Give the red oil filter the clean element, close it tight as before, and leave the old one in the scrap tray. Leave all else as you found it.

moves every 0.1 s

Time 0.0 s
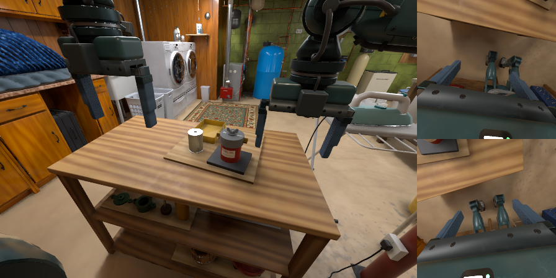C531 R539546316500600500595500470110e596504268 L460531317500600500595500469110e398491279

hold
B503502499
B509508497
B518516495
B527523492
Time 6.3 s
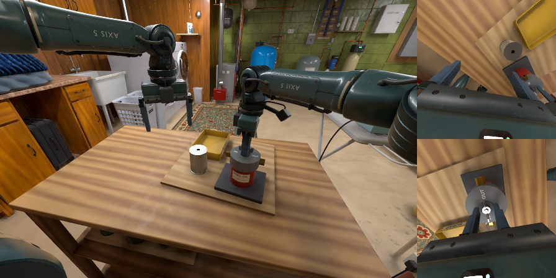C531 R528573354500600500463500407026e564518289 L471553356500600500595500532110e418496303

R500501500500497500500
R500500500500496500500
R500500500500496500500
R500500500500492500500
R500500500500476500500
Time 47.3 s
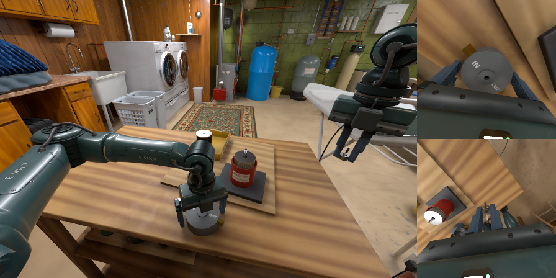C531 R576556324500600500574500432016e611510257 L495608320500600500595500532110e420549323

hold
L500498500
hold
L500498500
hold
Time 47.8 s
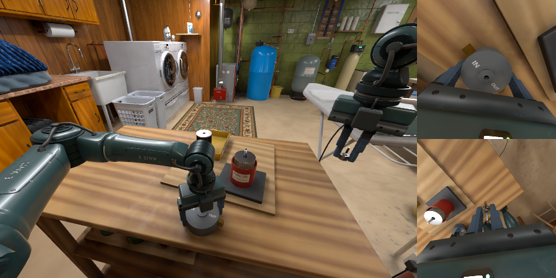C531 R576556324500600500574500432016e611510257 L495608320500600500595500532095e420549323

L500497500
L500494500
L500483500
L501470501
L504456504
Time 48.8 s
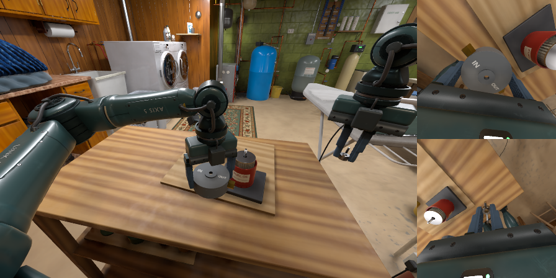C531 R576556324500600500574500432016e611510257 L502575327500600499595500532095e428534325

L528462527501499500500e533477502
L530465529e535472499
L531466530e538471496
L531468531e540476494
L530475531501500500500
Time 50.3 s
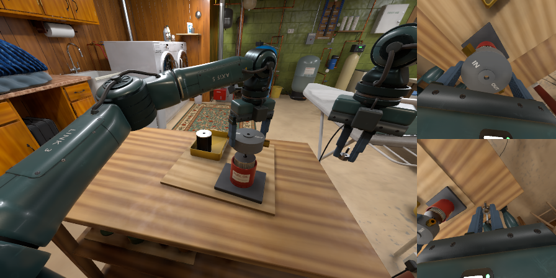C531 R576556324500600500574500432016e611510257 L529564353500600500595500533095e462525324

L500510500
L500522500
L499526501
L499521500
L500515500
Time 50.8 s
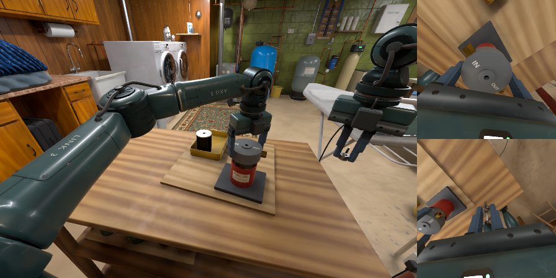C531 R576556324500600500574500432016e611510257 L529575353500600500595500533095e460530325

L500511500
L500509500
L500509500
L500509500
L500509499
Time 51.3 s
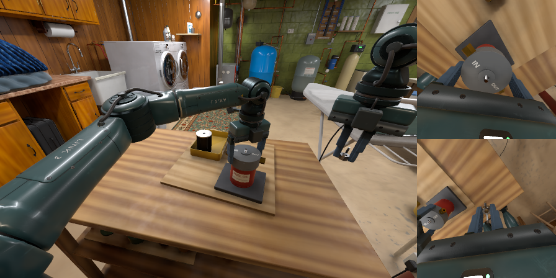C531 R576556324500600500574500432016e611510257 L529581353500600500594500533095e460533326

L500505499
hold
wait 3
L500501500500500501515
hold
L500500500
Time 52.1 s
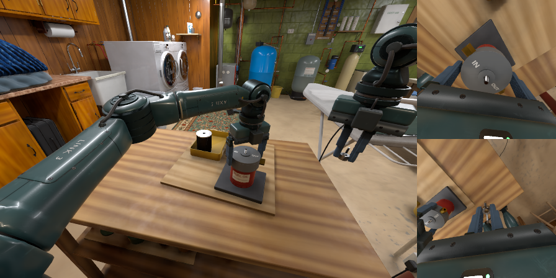C531 R576556324500600500574500432016e611510257 L529582353500600500594500533103e460533326

L500496500
L500485500
L500472500
L498463501
R498500501 L494461501
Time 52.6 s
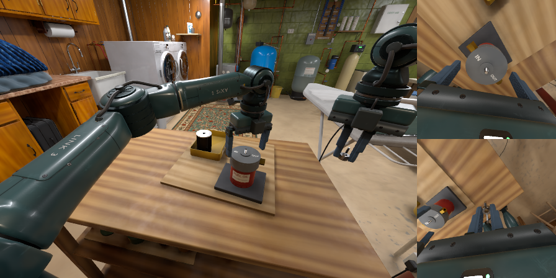C531 R576556324500600500574500432016e611510257 L529571353500600500594500533110e461528325

R487501509 L484471501
R473501517 L472483501
R463502524 L459494502
R459503526 L451497502
R458503527e464498529 L449498502
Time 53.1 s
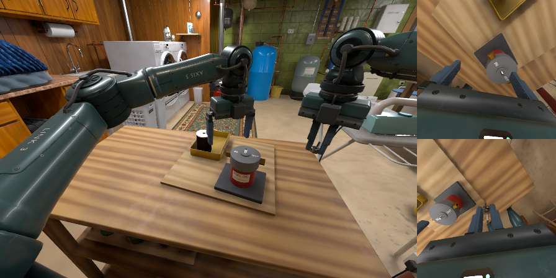C531 R562557333500600500574500432016e600509269 L512562354500600500595500533110e445525325

R458503527e461499528 L448498502
R458503527e459503526 L448498502499500500500
R457503527e456507526 L448498502
R458503527e453509524 L448498502
R461504525e451510522 L449497501
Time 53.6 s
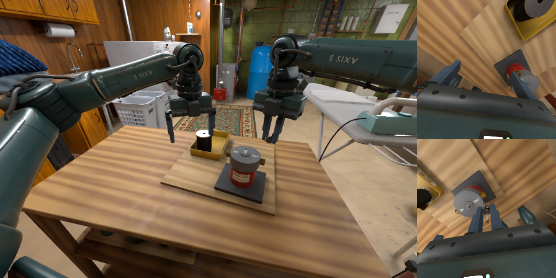C531 R542558346500600500574500432016e577512283 L487561355500600500595500533110e420527321

R468511521500500500500 L453498501
R476517515 L460499502
R488521508 L477500501
R495521503 L492499500
R499514501
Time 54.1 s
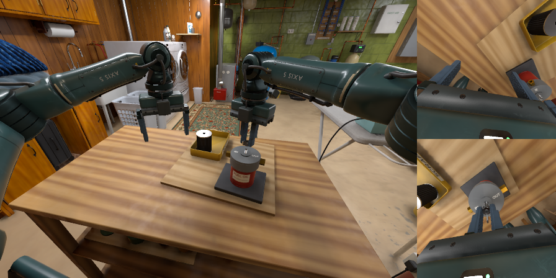C531 R528567354500600500574500432016e564518289 L468561356500600500595500533110e408529316

hold
hold
hold
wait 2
R501500500
R501502500
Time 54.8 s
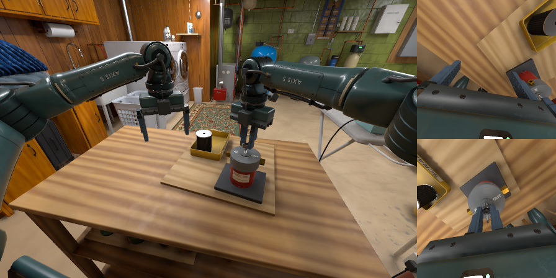C531 R528568354500600500574500432016e565519289 L468561356500600500595500533110e408529316

R500505500
R500506500
R500506500
R500506500
R500506500
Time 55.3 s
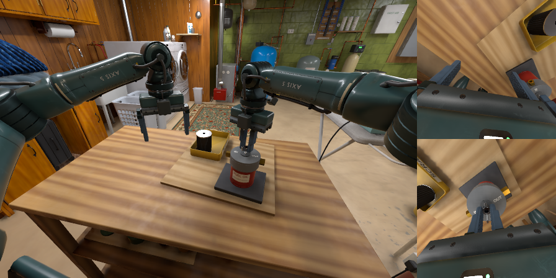C531 R528571354500600500574500432016e565520289 L468561356500600500595500533110e408529316

R500506500
R500505500
R500503500
hold
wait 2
R500504500500503500500
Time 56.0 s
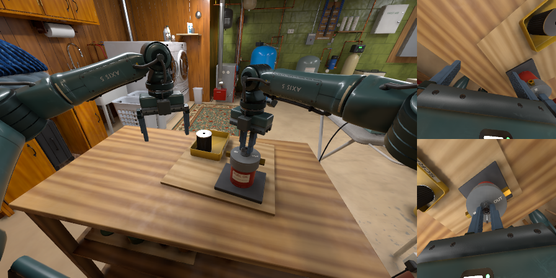C531 R528572355500600500574500432016e566521289 L468561356500600500595500533110e408529316

R500504500500520500500
R500504500500537500500
R500504500500545499500
R500504501500545499500
R500504501500529499500
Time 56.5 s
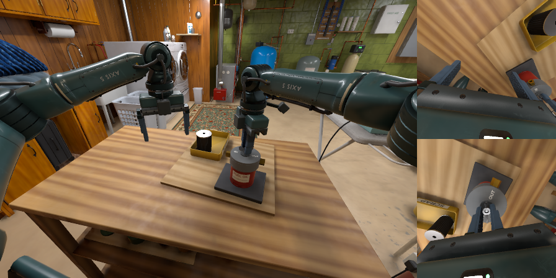C531 R528572355500600500517500401016e566520289 L468561356500600500595500533110e408529316

R500503501500511500500
hold
hold
R500503501500500500531
hold
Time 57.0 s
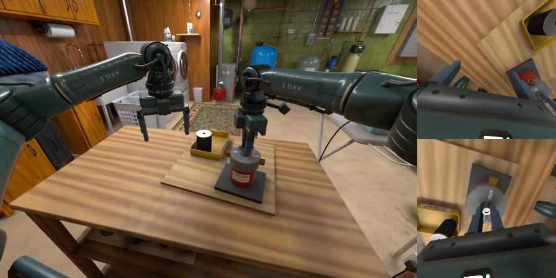C531 R528573355500600500513500401021e566519289 L468561356500600500595500533110e408529316

R500502501
R501498499
R508497496
R516497493e517491494
R519498488500498500500e523488491
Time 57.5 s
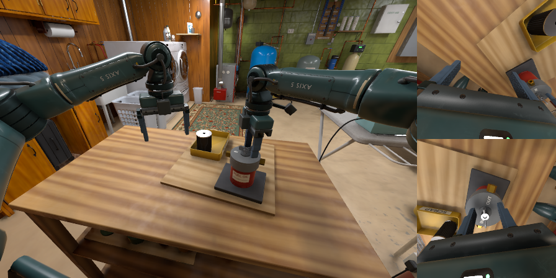C531 R532572353500600500513500401047e569518288 L468561356500600500595500533110e408529316

R517499482500495500500
R507499477500494500500
R496499477500494500500
R481499482499494500500
R472500490499494500500
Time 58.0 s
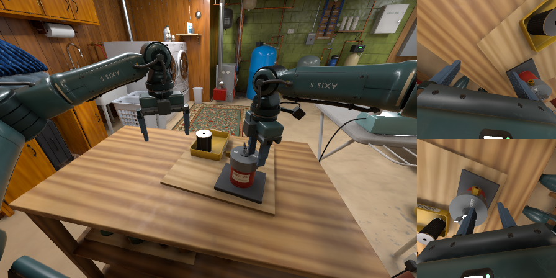C531 R533572343500600501522501402047e579513283 L468561356500600500595500533110e408529316

R471501501499494500500
R479500512500494500500
R492500522500494501500
R503501525500494501500
R518501522500494500500
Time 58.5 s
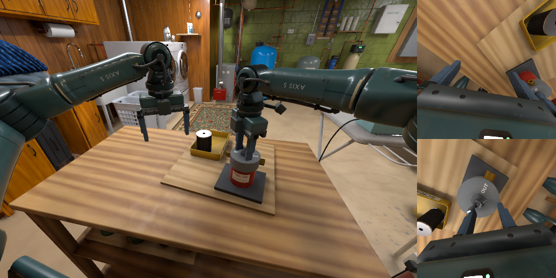C531 R526572351500600500534500406047e568517288 L468561356500600500595500533110e408529316

R530501516500494500500
R532501504501494500500
R527500491501495500500
R514499481500495500500
R503499476500494499500
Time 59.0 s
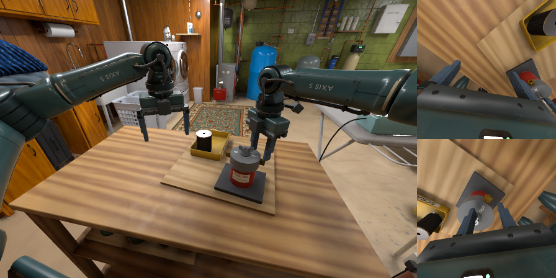C531 R538572348500600500544500410048e578517285 L468561356500600500595500533110e408529316

R487500477500494500500e507489493
R476499483500494500500
R473500495499494500500
R475500507499494500500
R486501519500494500500
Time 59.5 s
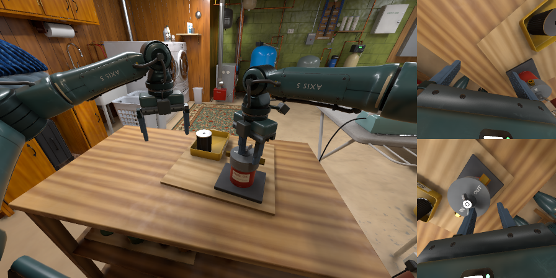C531 R527572345501600500553500415047e574515285 L468560356500600500595500533110e408529316

R496501525500494501500
R511501525500494501500
R525501522500494500500
R531501511501495500500
R528501498500495500500
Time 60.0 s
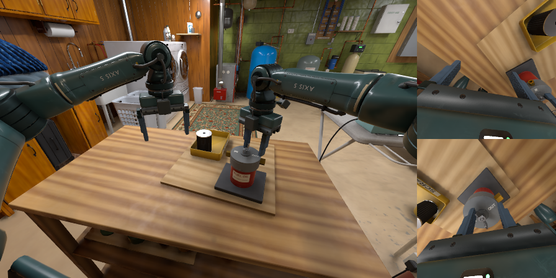C531 R536572354500600500562500422047e571520288 L468560356500600500595500533110e408529316

R519499486500494500500
R509499478500494499500
R494499475500495499500
R481499477500495500500
R474499488500494500500
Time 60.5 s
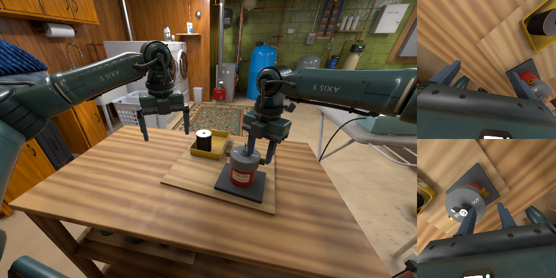C531 R534572343500600500570500429047e581516284 L468560356500600500595500533110e408529316

R475500501500494500500
R482501515500494500500
R490501523500494501500
R504501527500494501500
R518501527500494500500
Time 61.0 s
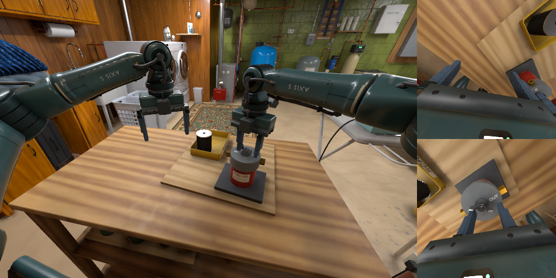C531 R529572351500600500577500436047e570520288 L468560356500600500595500533110e408529316

R527501518500494500500
R528501505500494500500
R523500491500495500500e525492492
R515500481501495499500
R501499474501494499500
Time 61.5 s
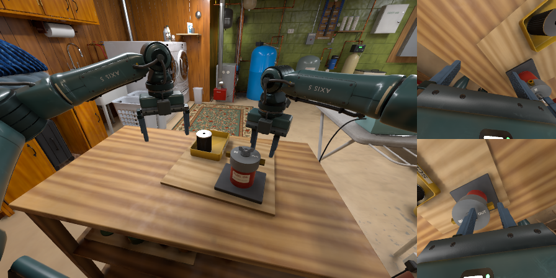C531 R541573351500600501584500446047e577520286 L468561356500600500595500533110e408529316

R487499473500494500500
R478499483499494500500
R475500495499494500500
R478500509499494500500
R484501519500494501500
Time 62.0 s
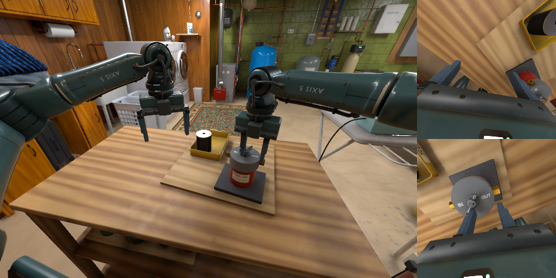C531 R531573347501600500589499455047e576518286 L468561356500600500595500533110e408529316

R496501527500494501500
R509501531500494500500
R518501523500495500500
R518501510500495500500
R503500501
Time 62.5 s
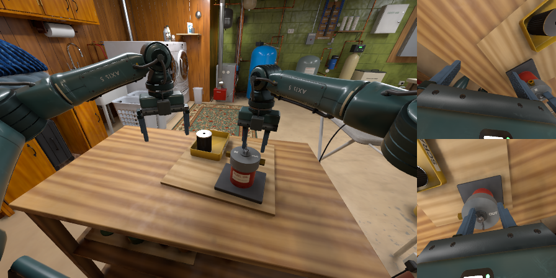C531 R535573358500600500593500464047e567524290 L468561356500600500595500533110e408529316

R487500498
R481501493
R485501490
R493500493
R498500497
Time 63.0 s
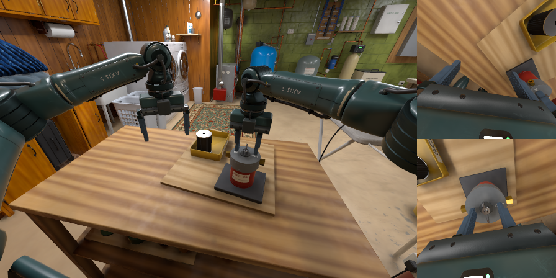C531 R529573354500600500593500464047e567523290 L468561356500600500595500533110e408529316

hold
hold
R500500500500501500460
R500500501500502500460
R500500501500503500460
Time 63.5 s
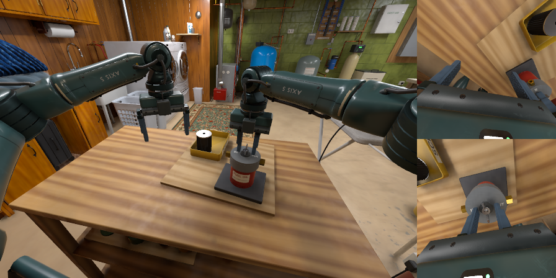C531 R529573354500600500593500463030e567523290 L468561356500600500595500533110e408529316

R500500500500503500465
R500500499500504500500
R501500499500509499500
R501500499500523499500
R501500499500537499500
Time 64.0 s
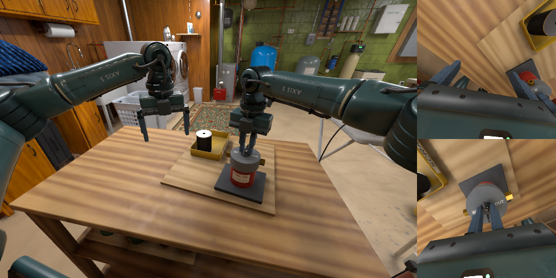C531 R528573354500600500580500441016e567522290 L468561356500600500595500533110e408529316

R501500499500544499500e498494498
R501500499500544499500
R501500499499538499500
R500500500499532500500 L500500500
R501500500500526500500
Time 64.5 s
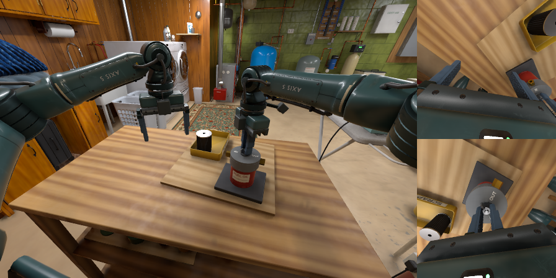C531 R529573354500600500524500403016e566520289 L468561356500600500595500533110e408529316

R500500500500521499500
R500500500500519499500
R500500500500519500500
R500500500500515500500
R500500500500499500500
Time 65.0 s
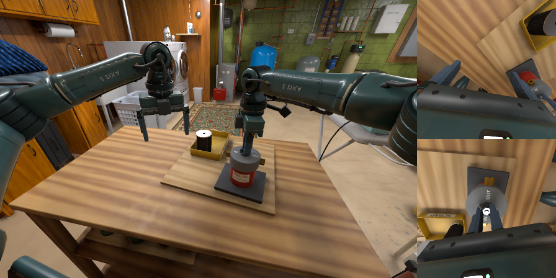C531 R529573354500600500496500400016e566519289 L468561356500600500595500533110e408529316

hold
hold
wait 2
R500500500500499500540
R500499500500499500540
R500498500500499500540
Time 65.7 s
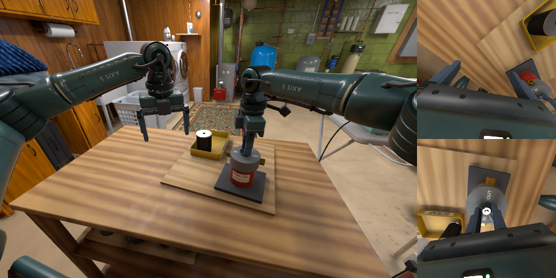C531 R529573354500600500501500400028e566520289 L468561356500600500595500533110e408529316

R500496500500500500532
R500484500
R501472498
R506467492
R514470484
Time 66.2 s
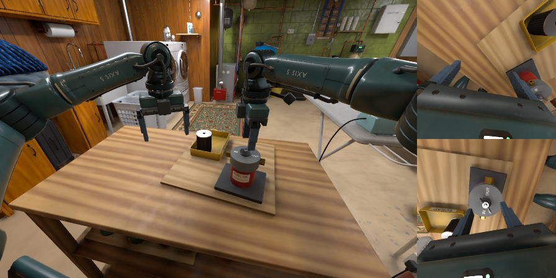C531 R530563353500600500501500400060e566515287 L468561356500600500595500533110e408529316

R523476472
R529484462
R534488457e552480468
R534489457500500500500e547483466
R530490462e539489468
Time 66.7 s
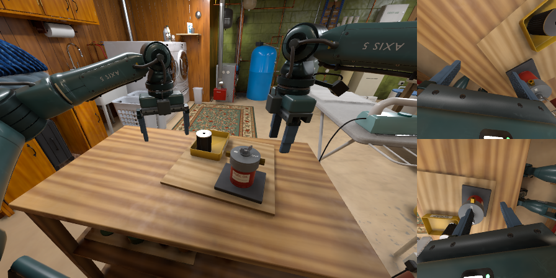C531 R545554334500600501501501400060e589504273 L468561356500600500595500533110e408529316

R526492468e531493473
R515496481
hold
hold
hold
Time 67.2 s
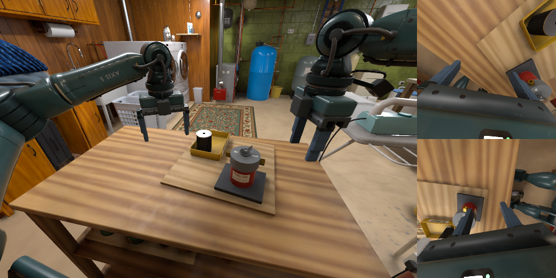C531 R552552325500600500501500400060e598503265 L468561356500600500595500533110e408529316

hold
hold
hold
hold
hold
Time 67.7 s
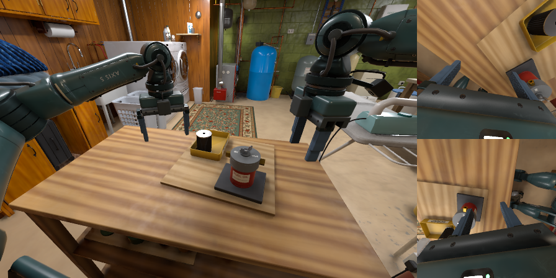C531 R552552325500600500501500400060e598503266 L468561356500600500595500533110e408529316

hold
hold
hold
hold
hold
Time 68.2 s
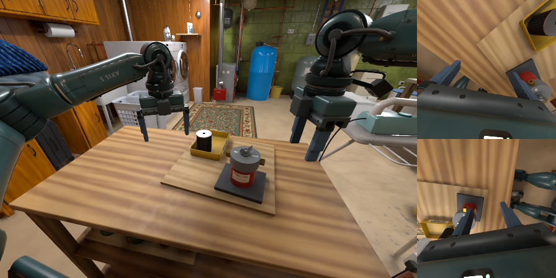C531 R552552325500600500501500400060e598503266 L468561356500600500595500533110e408529316

done
